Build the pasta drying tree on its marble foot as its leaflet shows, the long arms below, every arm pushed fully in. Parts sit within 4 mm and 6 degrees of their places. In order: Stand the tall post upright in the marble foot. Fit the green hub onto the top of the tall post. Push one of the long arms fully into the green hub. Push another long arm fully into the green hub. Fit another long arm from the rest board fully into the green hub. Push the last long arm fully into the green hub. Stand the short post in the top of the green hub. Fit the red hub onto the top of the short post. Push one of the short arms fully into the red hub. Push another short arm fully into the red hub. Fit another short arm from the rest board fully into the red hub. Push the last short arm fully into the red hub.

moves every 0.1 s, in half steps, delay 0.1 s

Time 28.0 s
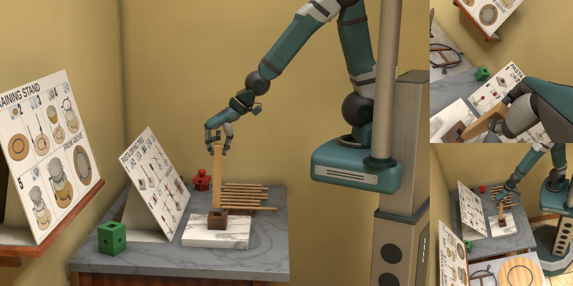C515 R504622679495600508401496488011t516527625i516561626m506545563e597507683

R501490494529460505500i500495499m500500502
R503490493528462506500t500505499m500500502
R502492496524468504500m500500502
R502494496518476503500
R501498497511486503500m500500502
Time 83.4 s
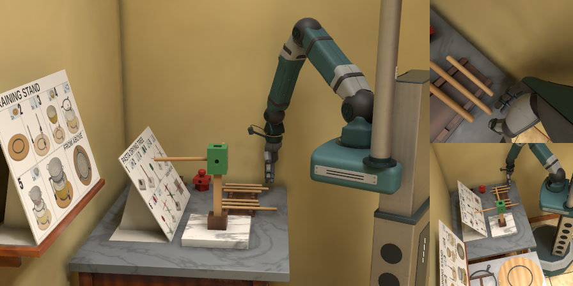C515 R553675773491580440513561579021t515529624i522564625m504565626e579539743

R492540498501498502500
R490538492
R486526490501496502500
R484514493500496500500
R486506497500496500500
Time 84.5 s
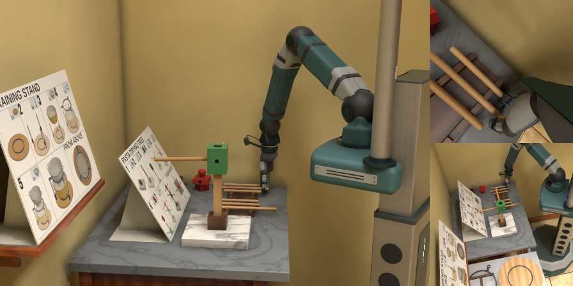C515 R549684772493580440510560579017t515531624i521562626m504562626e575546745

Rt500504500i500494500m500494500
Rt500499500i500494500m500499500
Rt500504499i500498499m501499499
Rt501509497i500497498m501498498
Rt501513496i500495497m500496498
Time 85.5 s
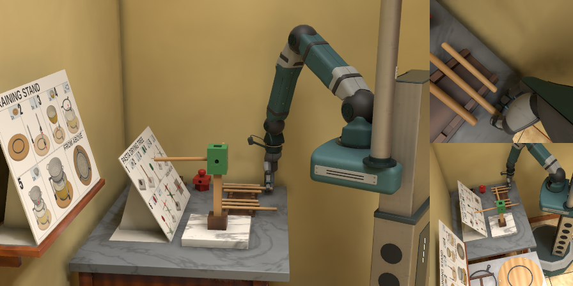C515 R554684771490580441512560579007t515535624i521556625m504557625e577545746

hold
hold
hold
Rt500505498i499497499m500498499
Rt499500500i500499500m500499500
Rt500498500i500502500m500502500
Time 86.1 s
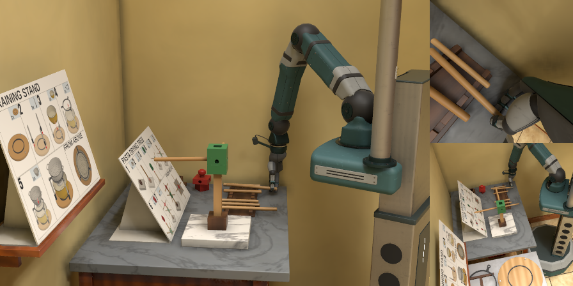C515 R557684771489580441515560579007t515534624i521556625m504557625e579544746

Rt500496500i501504500m500505500
R502500499i500504500
Rt500498500i500504500m500505500
hold
Ri500502500
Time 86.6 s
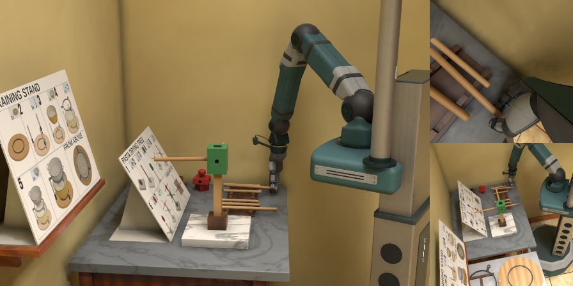C515 R557684771489580441515560579017t515530624i522561625m504562625e579544747

R489500502500498500500
R472500503500494500500
R462500503500492500500
R464500503500492500500
R475500501500494500500
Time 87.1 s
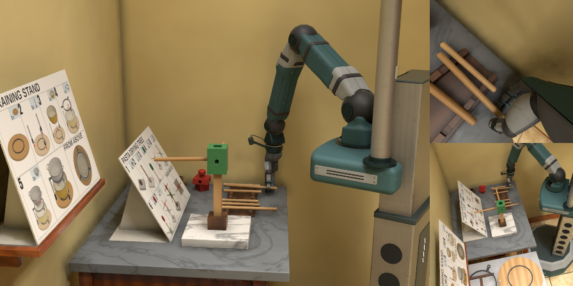C515 R552684771491580441512560579019t515530624i522563625m504564625e576545746

hold
hold
hold
R503496505500510500500
R504494507500518500500
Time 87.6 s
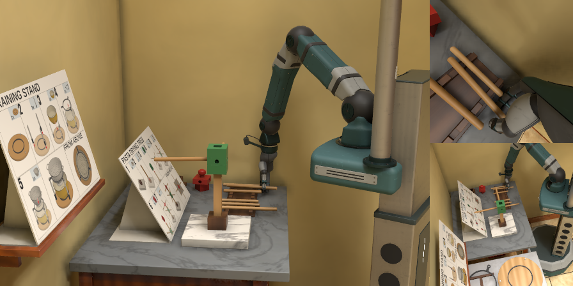C515 R549684771493580440510560579019t515530624i522563625m504564625e575546745

R503496505500514500500
hold
hold
hold
Rt500505500i500496500m500495500
hold
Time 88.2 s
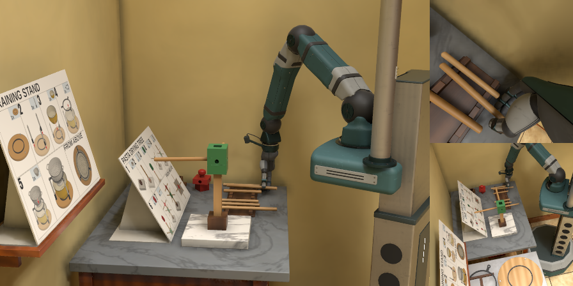C515 R549683773487580441517560578019t515530624i522563625m504564625e575545745

Rt500505500i499496500m500494500
Rt500504500i499496500m500494500
Rt500499500i500496500m500499499
Rt500501500i500499500m500498499
Rt500507498i500498499m500497499
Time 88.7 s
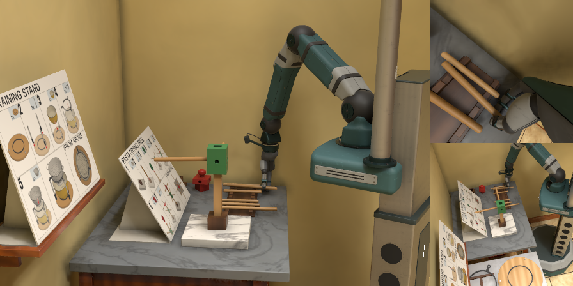C515 R549683773487580441517560578009t515533625i521558626m504557626e575545745

Rt501513496i500495498m501496499
Rt501515495i500493497m501495498
hold
R500484500i499492497m500494497
R499458498500498500500
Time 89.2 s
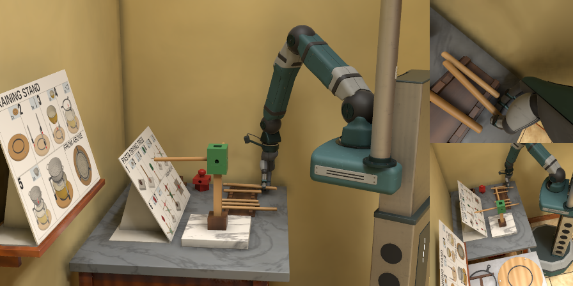C515 R550683773487580441517560578007t516535624i522558625m504557626e576544745

R497442483500486500500
R492440460500468500500
R486446440499452498500
R482456426499440498500
R482462422499434498500
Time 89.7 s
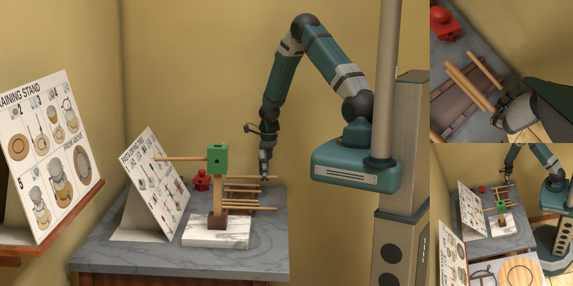C515 R548670765500580440499560580007t516535624i521558625m504557625e577534736

R482464422499434498500
R482464422500434500500
R482464422500432500500
R483466423499432498500
R484466425499434498500
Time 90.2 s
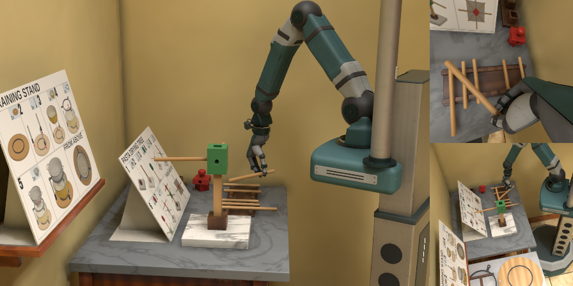C515 R545660744536580452452560564007t516535624i521558625m504557625e575524721

R486466424499434498500
R487468426499434498500
R487468426500434500500
R488468427500432500500
R488470427499432498500
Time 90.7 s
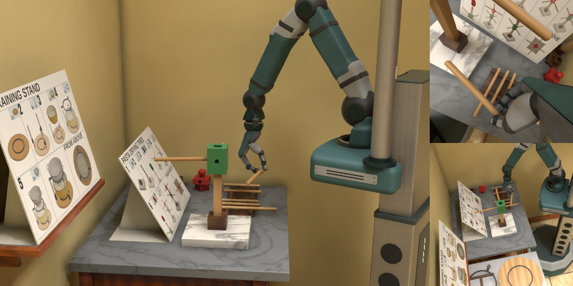C515 R542651724557580482424560523007t516535624i521558625m504557625e576517705

R489470429499434498500
R492470430500434500500
R492470430500434500500
R490470431499434498500
R490470431499434498500
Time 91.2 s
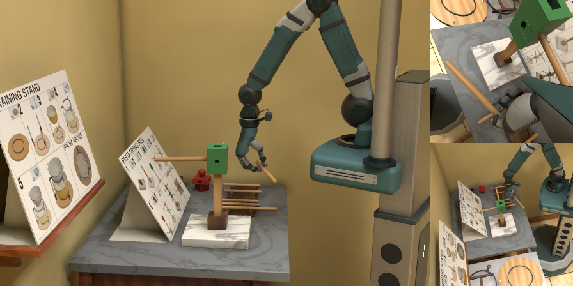C515 R539642706556580520425560473007t516535624i521558625m504557625e581512692

R490470431500434500500
R491468433500434500500
R488468435500434500500
R485468434500434500500
R482468436500436500500
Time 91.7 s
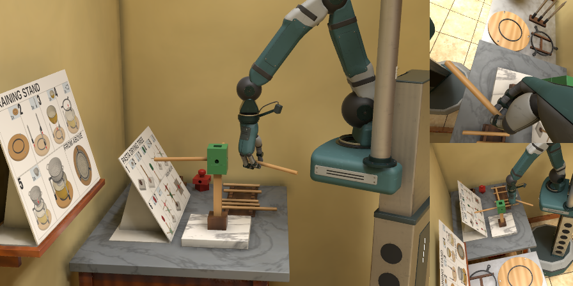C515 R535633687530580552460560431007t516535624i521558625m504557625e589509682

R476470442500442500500
R469478458500456500500
R464488475499474498500
R470496490501490497500
R486500497500498500500
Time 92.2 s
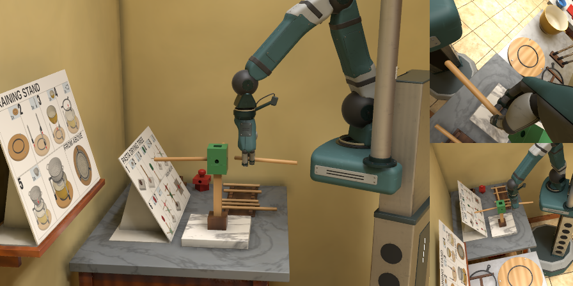C515 R528627676508580560490560421007t516535624i521558625m504557625e589509679

R497498499
hold
R500500500
R498502501498494501500
R498502504500486504500
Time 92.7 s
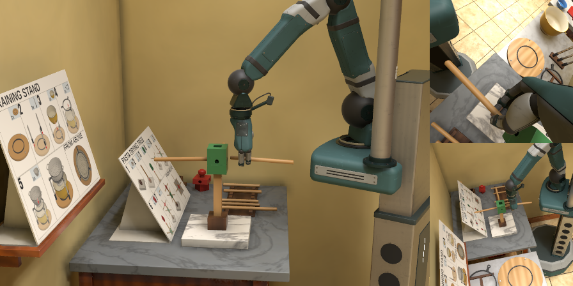C515 R526627675507580560491560421007t516535624i521558625m504557625e587510679

R498502504499488506500
R499502503499494503500
R497500502
R491500501
R491500501
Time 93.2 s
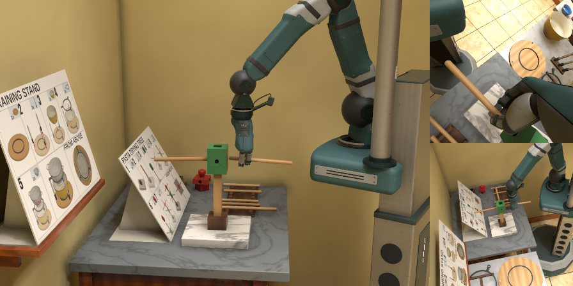C515 R525628676500580560495560420007t516535624i521558625m504557625e588510679

R491500501
R489500502
R489500502
R488498500
R487498501500500500500
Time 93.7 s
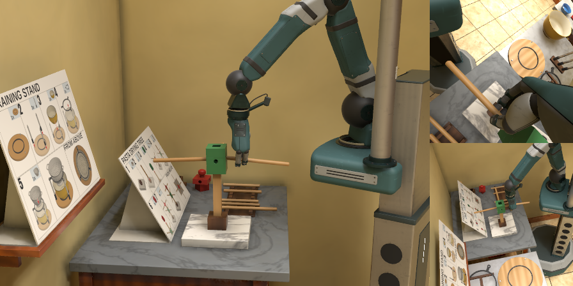C515 R523628676501580560495560420007t516536624i521558625m504557625e586510679

R485498502
R487500501501500497500
R488500500m500499500
R489500502t499496503i500500502m500499502
R494498501t499497503
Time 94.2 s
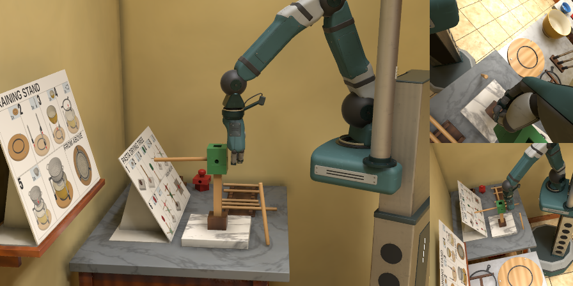C515 R519627677502580560496560420000t516543622i521553624m504552623e583511679

Rt500499502i500497501m500499501
Rt501500500i500498500
Rt501506498i500495498m500497499
Rt501512496i500492497m500496499
Rt501513495i499491496m500496498
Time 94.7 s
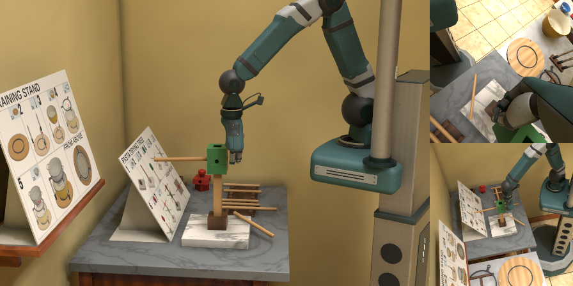C515 R518627677502580560496560420000t515541624i521552625m504550625e582511679

Rt500504499i499497499m500499500
Rt501502499i500498499m500501500
Rt501502499m500501500
Ri500498499m500500499
Rt500502499
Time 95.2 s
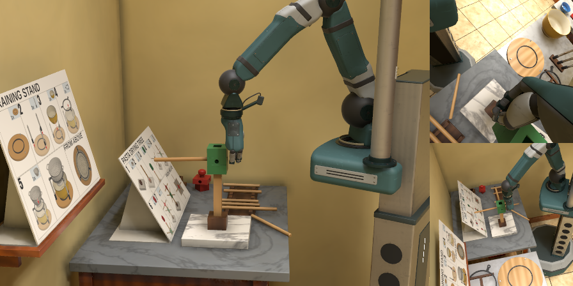C515 R519627677502580560496560420000t515542624i521552625m504550625e582511679

Rm500499500
hold
hold
hold
hold
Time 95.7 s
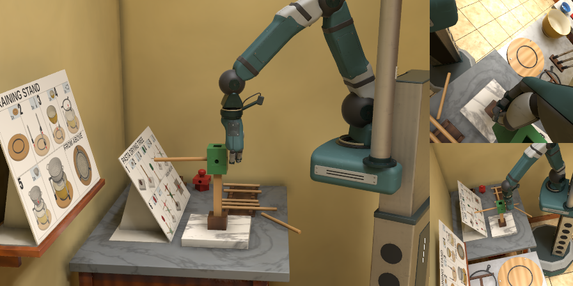C515 R519627677502580560496560420000t515541624i521552625m504549625e582511679

Rt501503500
hold
hold
Ri500497499
hold
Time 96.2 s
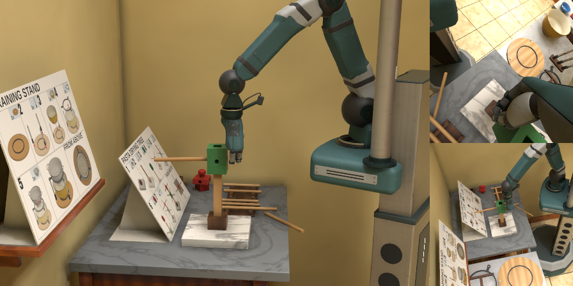C515 R519627677502580560496560420000t515542624i521552625m504549625e582511679

hold
hold
hold
hold
B496500500
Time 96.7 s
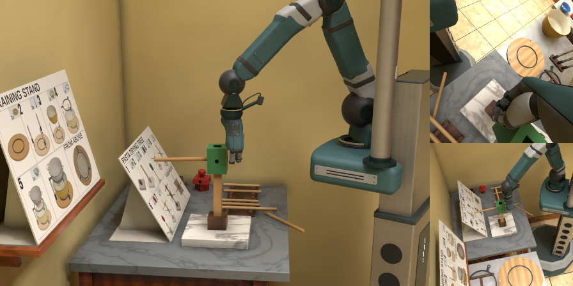C515 R519627677502580560496560420000t515542624i522552625m504549625e582511679

B484500500
B468500501
B456500504
B450500504
B451499504
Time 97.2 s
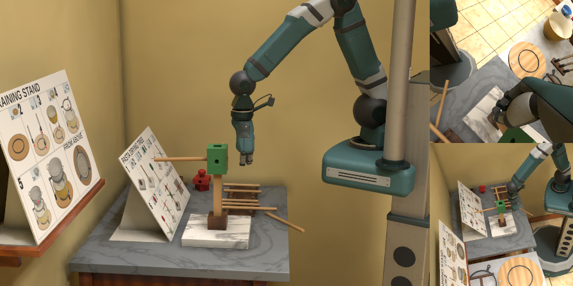C515 R529627670502580560496560420000t515542624i522552625m504549625e592511672

B458499503
B471500500
B487500498
hold
hold
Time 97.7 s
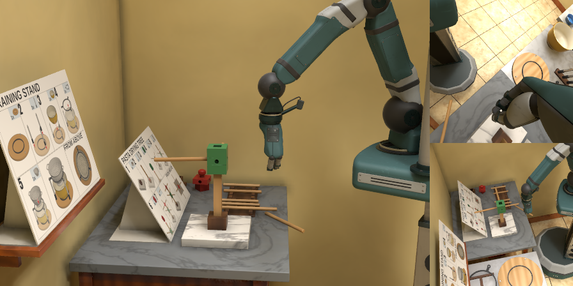C515 R545627659501580560497560420000t515542624i522552625m504549625e608511662

hold
hold
hold
hold
R502506503500514500500t500502499i499499500m500501500 B500500500
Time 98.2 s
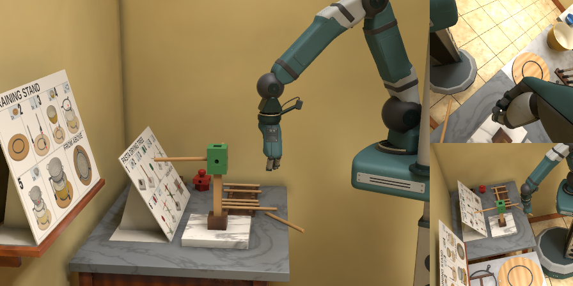C515 R544627659502580560496560420000t515542624i522552625m504549625e608511662

R504512510500530500500t500495500i500505501m500507501
R505520516500544500500t500488500i500511500m500512500
R506526517500556500500t500486500i500514500m500514500
R507528519500562500500i500510500m500510500
R508528521500564500500t500495500
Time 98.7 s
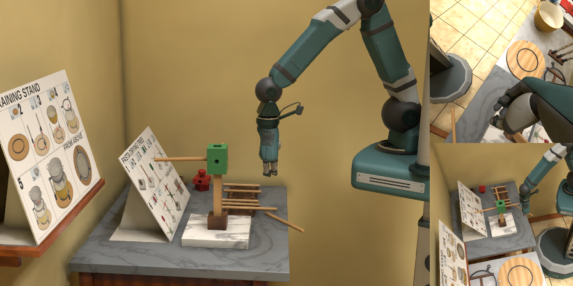C515 R546631662520580556472560425014t515532624i521562626m504561625e605513663

R509528523500564500500
R509526523500564500500
R509526523500566500500
R509528523500566500500
R510528524500564500500
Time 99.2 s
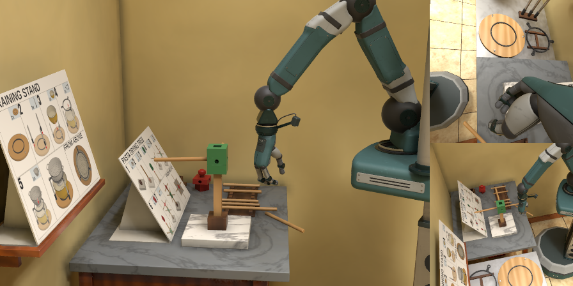C515 R549639667550580534434560455024t515527624i521567626m504566625e600515666

R510528524500564500500
R512526523501564502500
R512526523501564502500
R515528524500564500500
R513528525500566500500
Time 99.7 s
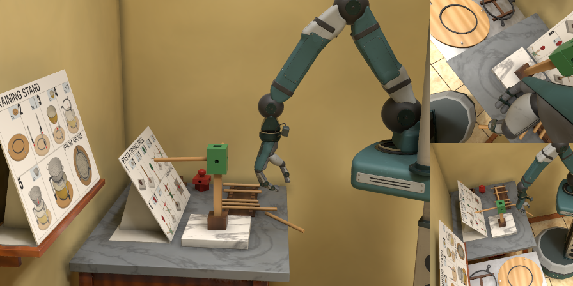C515 R553646672560580499420560502024t515527624i521567626m504566625e597516671

R515526524500566500500
R515526524501564502500
R516528523501564502500
R516528523500564500500
R518528522500564500500
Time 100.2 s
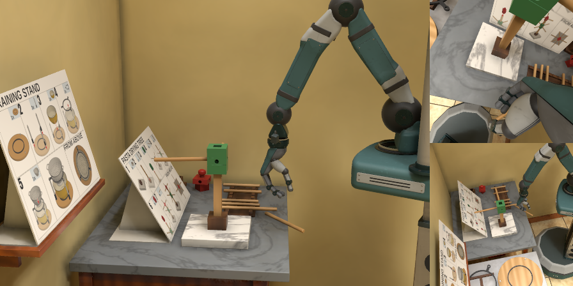C515 R556654677548580464436560548024t515527624i521567626m504566625e595518676

R518528522500564500500
R521528522500566500500
R518528522500566500500
R519528519500564500500
R519528519500564500500
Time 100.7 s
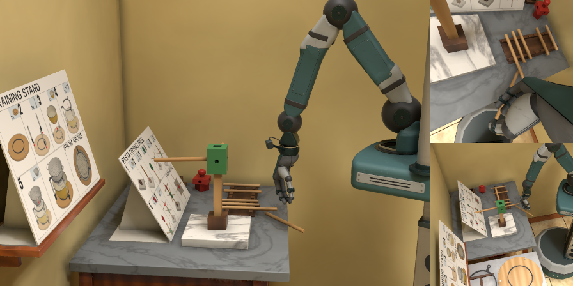C515 R560662683518580443476560576024t515527624i521567626m504566625e592521682

R522530520500564500500
R522530520500566500500
R520530518500566500500
R519530516500564500500
R519530516500564500500
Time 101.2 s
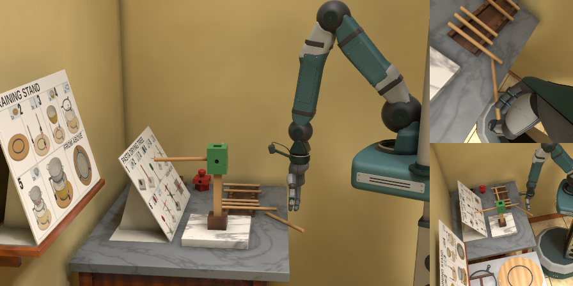C515 R564670688481580443525560576024t515527624i521567626m504566625e588525687

R519530516500564500500
R517528516500560500500
R515524512500552500500
R511518507500538500500
R508512505500524500500
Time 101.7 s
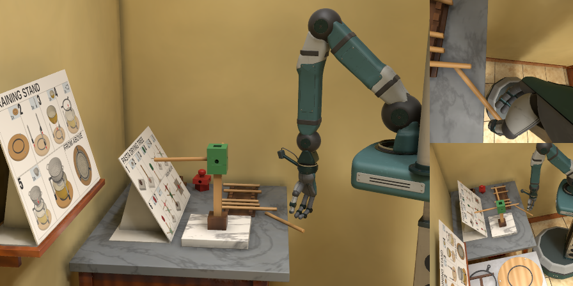C515 R568678693454580462562560550024t515527624i521567626m504566625e583531692

R505506504500512500500
R501502502
hold
hold
R497518499
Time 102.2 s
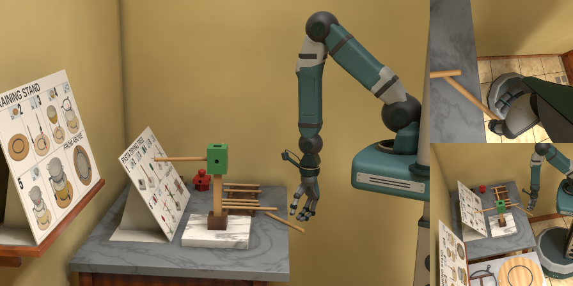C515 R569679694449580468567560543024t515527624i521567626m504566625e582532693

R496536498
R494536494
R493526493501498502500
R494518494
R492514495500498500500
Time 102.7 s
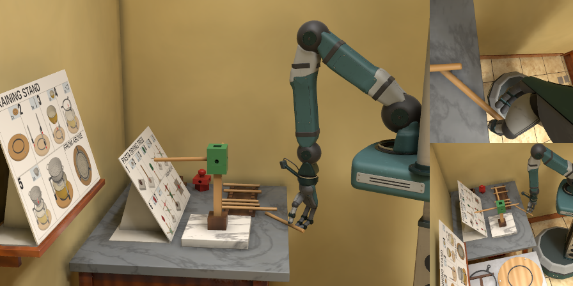C515 R567687692449580467567560544024t515527624i521567626m504566625e576539694

R493508497500498500500
hold
hold
Rt500505500i500494500m500495500
hold
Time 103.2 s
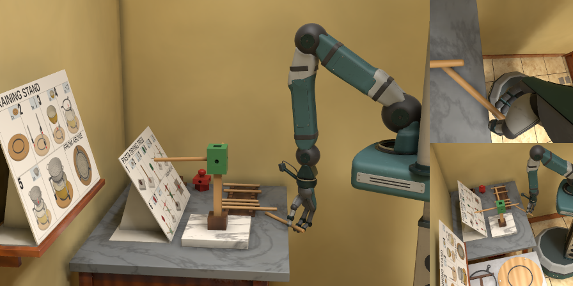C515 R566688692450580467566560544024t515527624i521566626m504566625e574541694

Rt500505500i500493499m500495500
Rt500504500i500493499m500495500
Rt500504500i500494500m500495500
Rt500504500i500497500m500495500
Rt500499500i500501500
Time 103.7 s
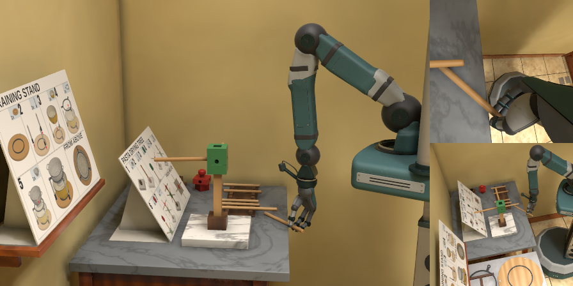C515 R566688692450580467566560544009t515533625i522557626m504557626e574541694

Rt500505498i499496498m500499499
Rt501511496i499493497m500498498
Rt501515496i499491497m500497498
Rt501513496m501496498
hold
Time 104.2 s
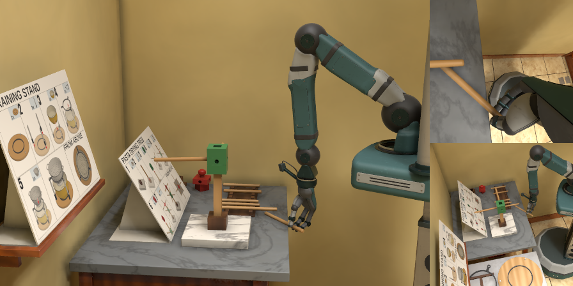C515 R566688692450580467566560544007t515534624i521557625m504557625e574541694

hold
hold
R497490476500490500500
R492478453500480500500
R486456447500474500500
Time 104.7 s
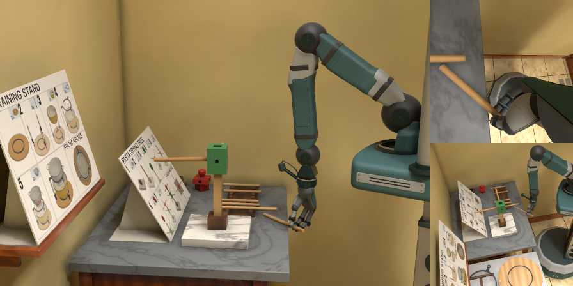C515 R566687688451580464564560548007t515535624i521557625m505557625e574540692

R480440453500468500500
R466438457500454500500
R453446458500440500500
R445450457500434500500
R444450455500434500500
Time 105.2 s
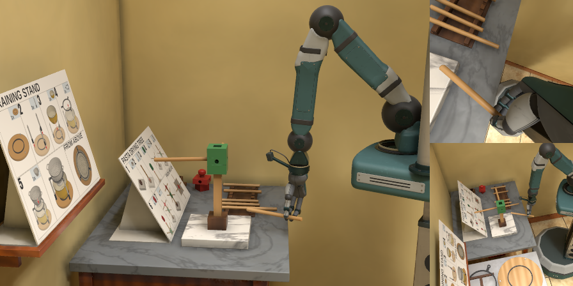C515 R558672675470580448539560570007t515535624i521557625m505557625e582527678

R444448452500434500500
R443448450500432500500
R442448451500432500500
R442448451500434500500
R442448449501434502500
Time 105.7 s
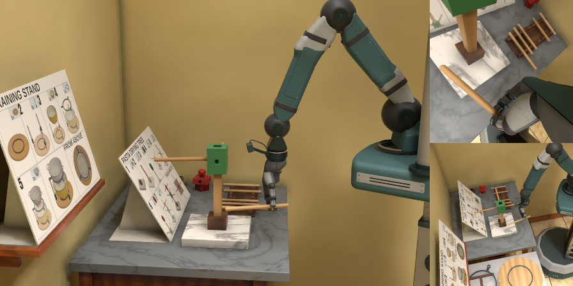C515 R544658662508580440490560579007t515535624i521557625m505557625e589522669

R442448449501434502500
R440446452500434500500
R436446457500434500500
R432448462501434502500
R427446473501434502500
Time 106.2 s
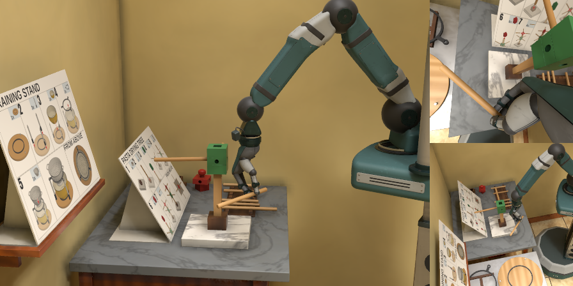C515 R528643649541580456445560558007t515535624i521557625m505557625e589522663

R418446490500432500500
R412448505500434500500
R412454521501440502500
R421460535501450502500
R450476541500470500500
